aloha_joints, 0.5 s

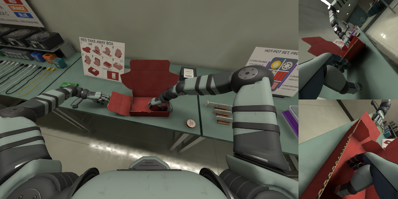R joints 112 20 41 99 14 -12 -85, 478 -46 839, 0 -11 -99, 22 97 -10, 66, tips 13 0 104, 17 80 105, 3 78 105, -11 79 102. L joints 91 54 51 61 3 -75 -122, 511 305 864, 3 -44 -90, -3 90 -44, 50, tips 13 -9 105, 18 -71 105, 3 -72 105, -10 -71 102. Torso joints 708. Base. Head 0 54. Camera 124 3 1432, 59 0 -81, 0 -100 0
[1.595, 0.947, 0.897, 1.057, 0.048, -1.301, -2.122, 0.62, 0.013, -0.009, 0.105, 0.018, -0.071, 0.105, 0.003, -0.072, 0.105, -0.010, -0.071, 0.102, 1.952, 0.354, 0.707, 1.735, 0.251, -0.207, -1.485, 0.82, 0.013, 0.000, 0.104, 0.017, 0.080, 0.105, 0.003, 0.078, 0.105, -0.011, 0.079, 0.102, 0.708, 0.000, 0.000, 0.000, 0.002, 0.942]

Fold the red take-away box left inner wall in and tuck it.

[1.700, 0.989, 0.948, 1.269, 0.075, -1.187, -2.028, 0.64, 0.013, -0.010, 0.105, 0.018, -0.071, 0.105, 0.003, -0.076, 0.105, -0.010, -0.070, 0.102, 1.935, 0.326, 0.698, 1.715, 0.272, -0.223, -1.479, 0.89, 0.013, 0.000, 0.104, 0.017, 0.078, 0.105, 0.005, 0.089, 0.106, -0.011, 0.079, 0.102, 0.707, 0.000, 0.000, -0.001, 0.001, 0.942]
